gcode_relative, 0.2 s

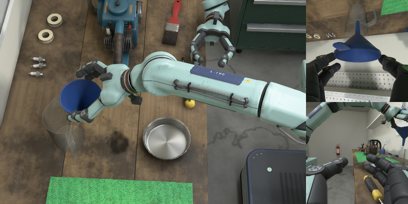R 517 -164 777, 9 99 12, 100 -9 -3, 45, tips 0 -35 177, 15 33 178, -15 33 178. L 885 98 956, 77 -17 -62, 16 98 -7, 104, tips 0 67 176, 15 -63 178, -15 -56 178. Camera 659 766 1999, 3 -53 -85, -100 -5 0

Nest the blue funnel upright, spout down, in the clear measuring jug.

T1 G91 G1 X0.0 Y0.0 Z0.0 A0.0 B0.0 C0.0 S45.8
T2 G91 G1 X7.1 Y-2.2 Z-0.3 A0.0 B0.0 C0.0 S89.3
